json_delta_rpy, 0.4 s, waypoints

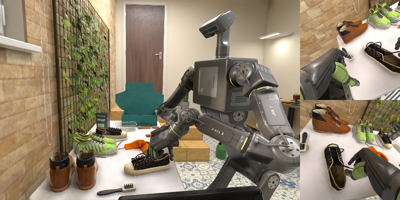R 340 -56 85, 20 25 -95, 78 -63 0, 7, tips 15 31 124, 15 63 126, 7 43 74, -10 41 65, -22 39 60. L 396 136 132, -7 -24 -97, -97 25 1, 61, tips 15 5 124, 15 -99 126, 7 -43 74, -10 -40 66, -21 -39 60. Base. Camera 643 811 467, -29 -95 -13, -96 29 2

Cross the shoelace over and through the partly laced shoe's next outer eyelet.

{"right": {"position": {"x": -0.4, "y": -18.9, "z": 25.7}, "rotation": {"roll": -1.8, "pitch": 0.8, "yaw": 15.2}, "thumb": {"thumb_x": 0.3, "thumb_y": -0.5, "thumb_z": -0.1}, "index": {"index_x": 0.2, "index_y": 0.3, "index_z": -0.4}, "middle": {"middle_x": -0.1, "middle_y": 0.4, "middle_z": -0.5}, "ring": {"ring_x": 0.0, "ring_y": -1.0, "ring_z": 1.0}, "little": {"little_x": 0.2, "little_y": 0.0, "little_z": 0.1}}, "left": {"position": {"x": 3.7, "y": -38.8, "z": -4.3}, "rotation": {"roll": -0.3, "pitch": -0.3, "yaw": 12.9}, "grip": 0.36, "thumb": {"thumb_x": -0.1, "thumb_y": -20.3, "thumb_z": 0.6}, "index": {"index_x": 0.3, "index_y": 18.5, "index_z": 0.1}, "middle": {"middle_x": -0.2, "middle_y": -0.5, "middle_z": -0.2}, "ring": {"ring_x": -0.1, "ring_y": -0.3, "ring_z": -0.9}, "little": {"little_x": 0.2, "little_y": 0.0, "little_z": 0.1}}, "base": {"forward": 0.0, "left": 0.2, "turn_left": 0.0}}
